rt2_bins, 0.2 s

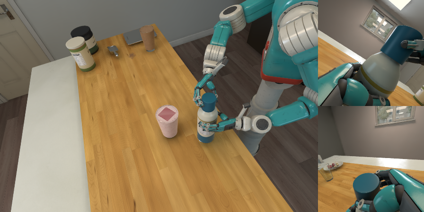R 219 293 301, -53 66 -53, 78 63 0, 35, tips 10 10 82, 16 53 83, 2 55 83, -8 54 80, -18 51 72. L 218 285 221, 91 -40 -1, -40 -91 0, 60, tips 9 -3 83, 13 -73 78, 2 -72 82, -9 -72 80, -20 -71 66. Camera 169 683 769, 32 -55 -77, -92 -36 -13

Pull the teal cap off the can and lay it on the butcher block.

0 128 128 128 128 128 128 176 128 128 128 128 128 128 128 128 128 128 128 128 128 128 128 128 128 128 128 128 128 76 128 128 128 128 128 128 128 128 128 128 128 128 128 128 128
